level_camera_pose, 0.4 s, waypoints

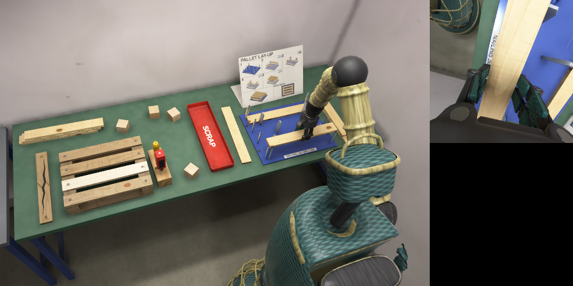R 572 1434 1125, 1 100 0, -33 1 95, 54. Base. Camera 1568, 6 81 58, 100 -7 0
R643859531501600500467501595054 B500500500

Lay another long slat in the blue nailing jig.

R643871531501600500467501595042
